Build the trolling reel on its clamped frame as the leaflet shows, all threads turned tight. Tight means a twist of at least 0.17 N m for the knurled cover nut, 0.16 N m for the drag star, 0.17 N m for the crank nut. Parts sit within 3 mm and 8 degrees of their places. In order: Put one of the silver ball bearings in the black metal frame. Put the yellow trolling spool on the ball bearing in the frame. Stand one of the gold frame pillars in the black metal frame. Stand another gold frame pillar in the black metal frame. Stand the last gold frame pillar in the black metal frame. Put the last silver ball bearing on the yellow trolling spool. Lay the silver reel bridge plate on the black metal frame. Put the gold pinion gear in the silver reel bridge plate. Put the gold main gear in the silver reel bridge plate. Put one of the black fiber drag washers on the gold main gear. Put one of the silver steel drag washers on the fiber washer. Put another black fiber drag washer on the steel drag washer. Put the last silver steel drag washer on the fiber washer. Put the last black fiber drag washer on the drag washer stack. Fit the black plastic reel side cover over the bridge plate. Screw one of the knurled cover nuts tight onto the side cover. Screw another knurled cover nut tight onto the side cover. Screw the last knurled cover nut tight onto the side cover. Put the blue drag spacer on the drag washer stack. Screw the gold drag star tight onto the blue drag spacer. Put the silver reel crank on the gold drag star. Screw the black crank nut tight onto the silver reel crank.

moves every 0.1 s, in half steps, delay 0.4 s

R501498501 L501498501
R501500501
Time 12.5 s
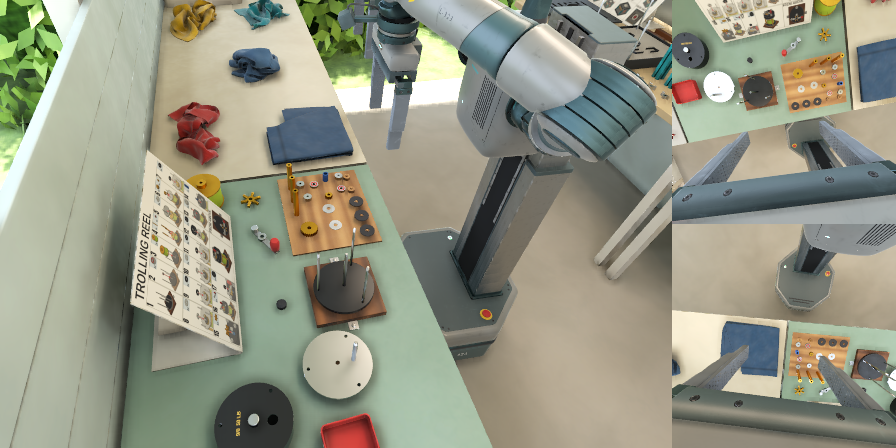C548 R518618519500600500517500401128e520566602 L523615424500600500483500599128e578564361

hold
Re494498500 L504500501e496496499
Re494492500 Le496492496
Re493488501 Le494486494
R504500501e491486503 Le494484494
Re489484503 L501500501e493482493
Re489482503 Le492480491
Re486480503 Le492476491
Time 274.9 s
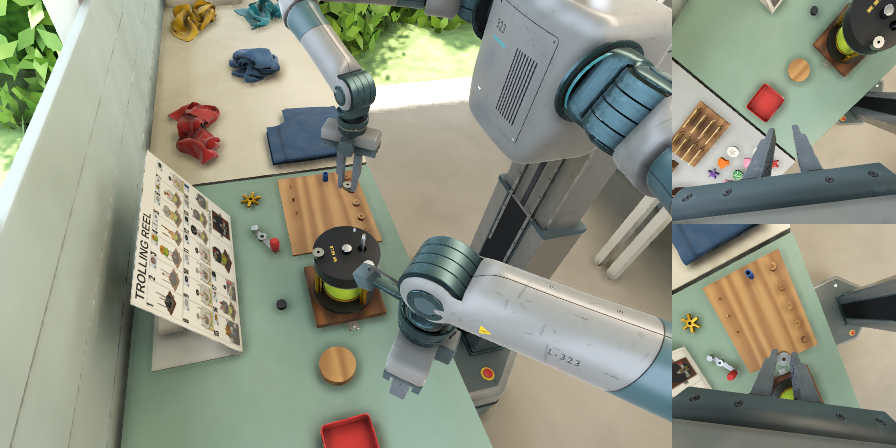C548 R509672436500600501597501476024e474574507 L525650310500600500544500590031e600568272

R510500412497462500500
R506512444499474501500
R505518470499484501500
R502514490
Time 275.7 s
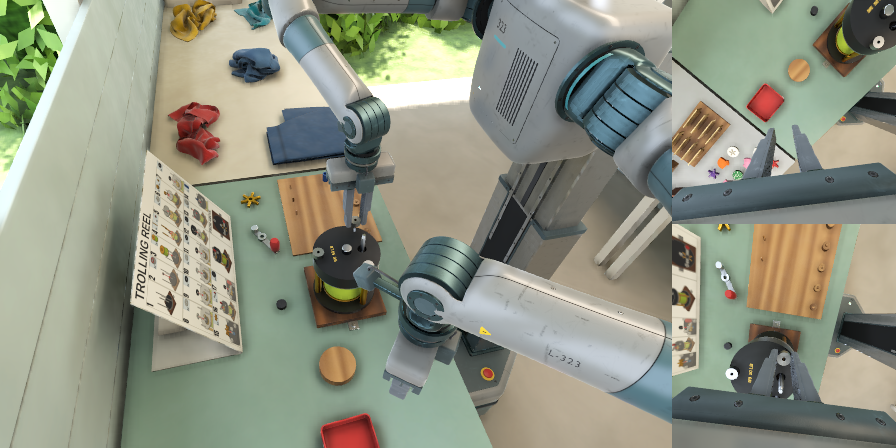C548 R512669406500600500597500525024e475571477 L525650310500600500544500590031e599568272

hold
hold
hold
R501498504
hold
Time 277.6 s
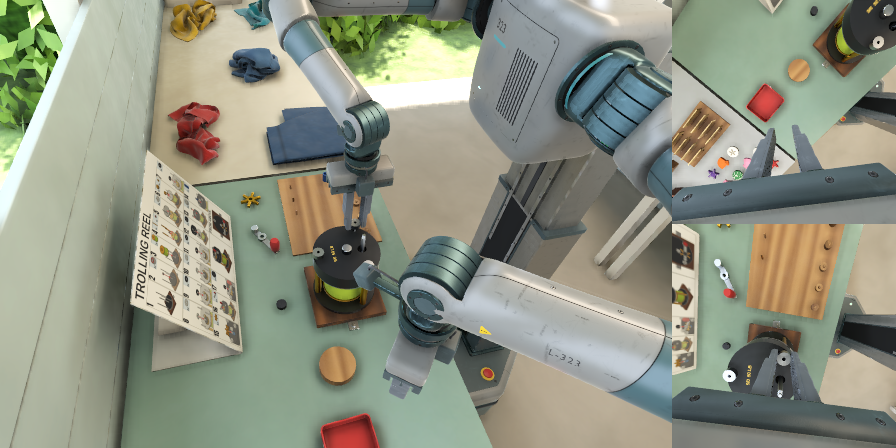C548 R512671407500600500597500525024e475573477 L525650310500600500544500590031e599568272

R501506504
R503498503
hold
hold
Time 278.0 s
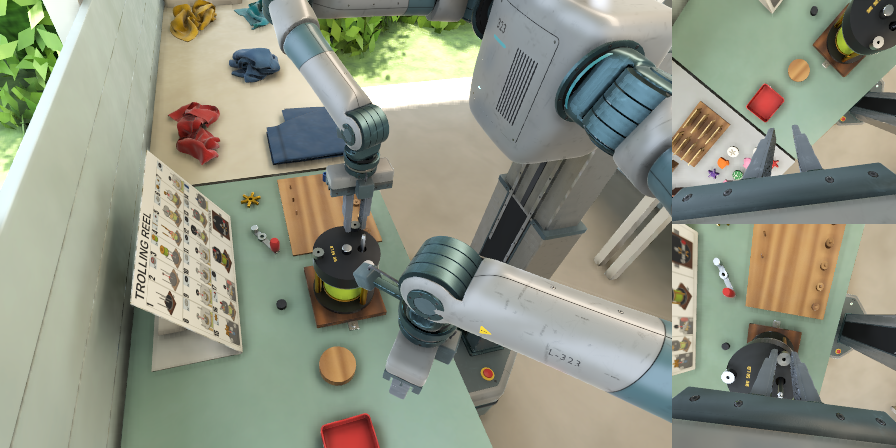C548 R512672407500600500597500525023e475574476 L525650310500600500544500590031e599568272

hold
hold
hold
R501498504500546500500
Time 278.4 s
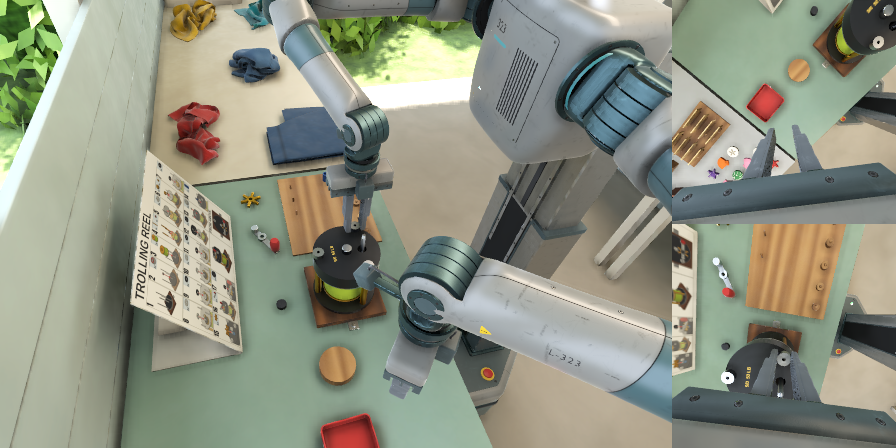C548 R512672407500600500597500525023e475574476 L525650310500600500544500590031e599568272

R503498503500594500500
R503498503499632499500
R503498503499644499500
R501498501500650500500e498528510
R501500501500650500500
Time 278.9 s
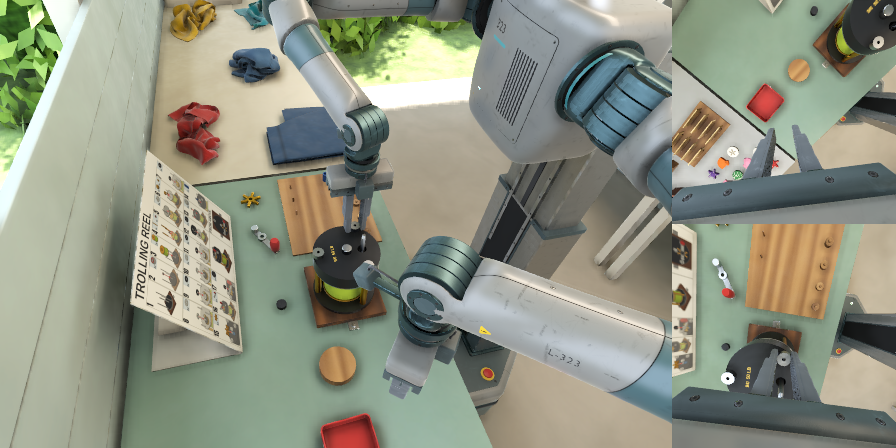C548 R512672407500600500599500513023e475575477 L525650310500600500544500590031e599568272

R500500503500652500500
R500500503500652500500e500526508
R500500503500652500500
R499500504500652500500
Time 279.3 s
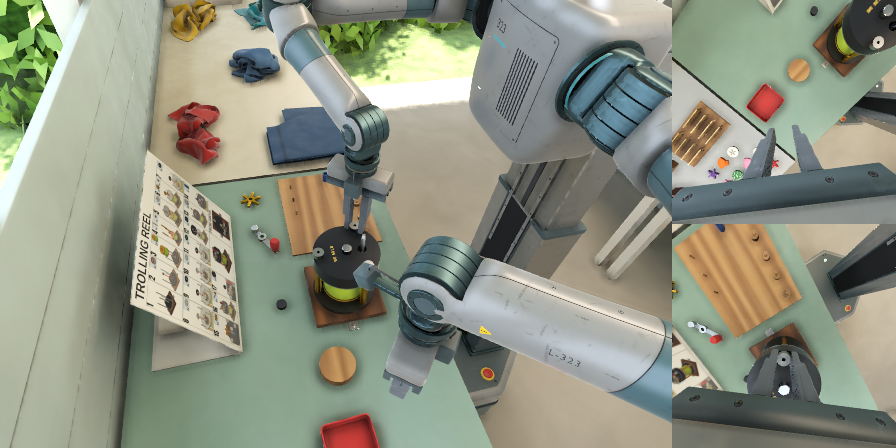C548 R512672407500600500578500438022e474580478 L525650310500600500544500590031e599568272

R499500504500652500500
R499500504500652500500
R499500504500652500500
R497500506500652500500
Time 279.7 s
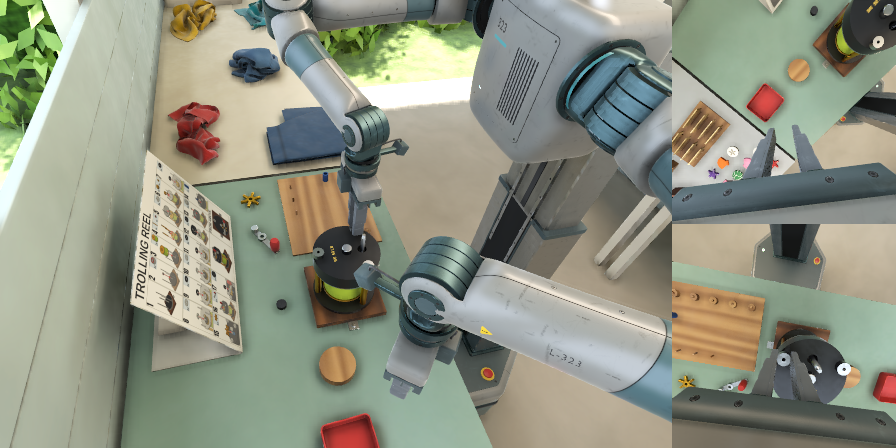C548 R512672406500600500505500400022e475584480 L525650310500600500544500590031e599568272

R498500507501652501500e503532509
R498500507501652501500
R498500507501650501500
R500500508501650501500
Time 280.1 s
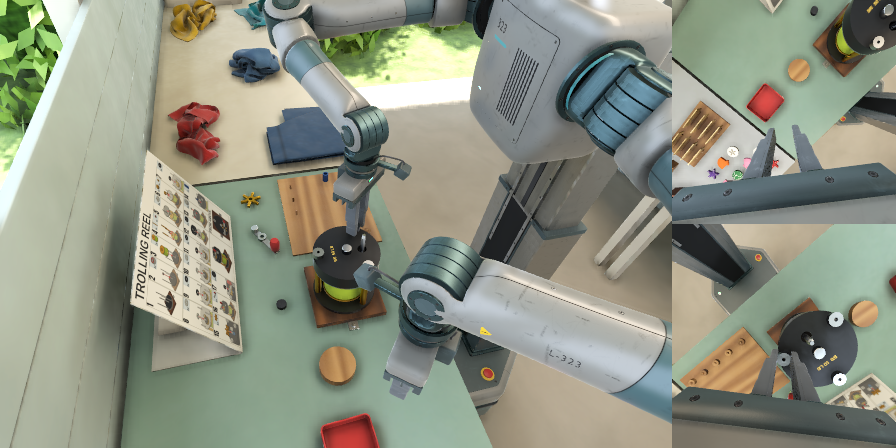C548 R512672406501600500428500431022e475590482 L525650310500600500544500590031e599568272

R500500508500652500500
R500500508501652499500e508538506
R501500507501652499500
R501500507501650499500
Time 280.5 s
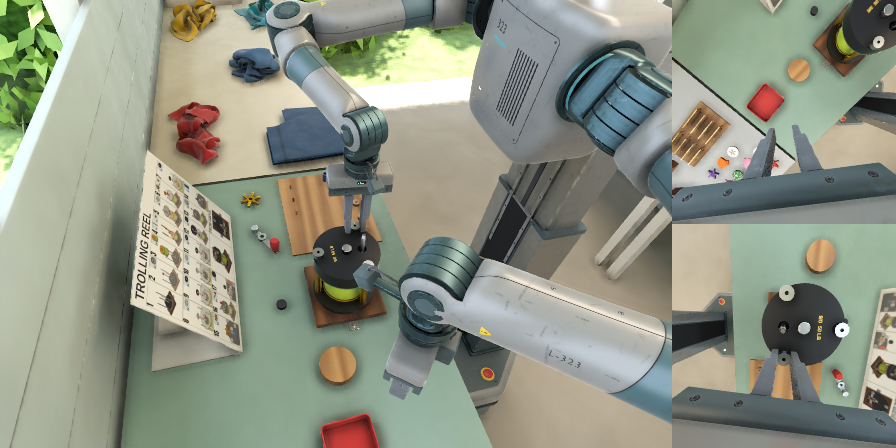C548 R512672406500600499400500509022e476596483 L525650310500600500544500590031e599568272

R503500509501652499500
R503500509501652499500
R504500507501646499500
R503500506500574500500e506520500
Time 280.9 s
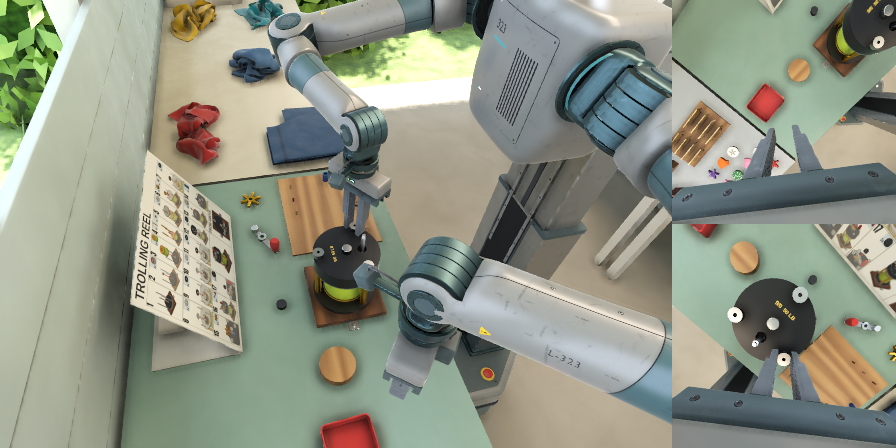C548 R511672406500600499441500581022e477602484 L525650310500600500544500590031e599568272

R503500506500482500511
R503500506500404500500
R504498504500366500500
R504498501500354500500
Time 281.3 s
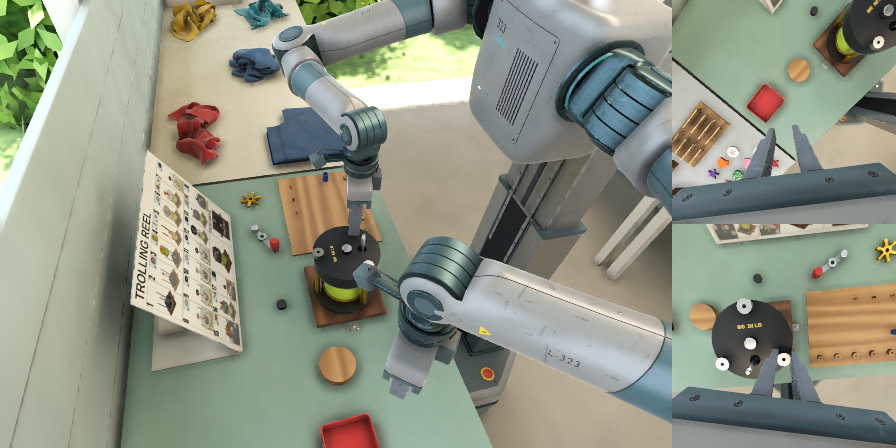C548 R511672406500600500520500598022e479609485 L525650310500600500544500590031e599568272

R503496500500350500500
R503498500500350500500e490454490
R501496501500348500500
R503498503500348500500
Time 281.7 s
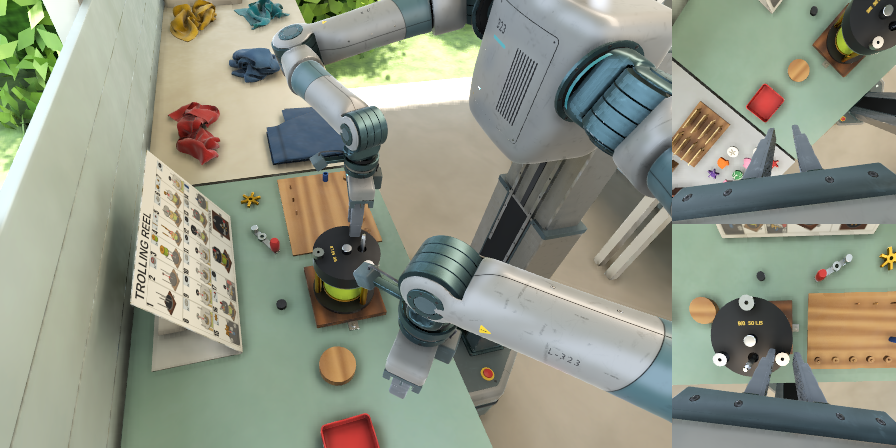C548 R512672407500600500474500596033e478604485 L525650311500600500544500590031e599568272

R503498503500348500500
R503498503500350500500
R501498501500350500500
R500498503500350500500e494458491
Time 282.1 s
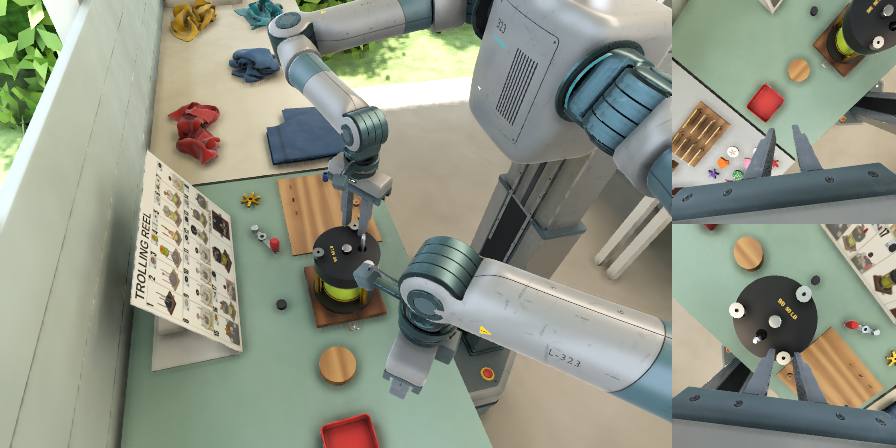C548 R512672406500600500410500544033e476597483 L525650310500600500544500590031e599568272

R500498503500348500500
R501498504500348500500
R503498503500348500500
R503498503500348500500
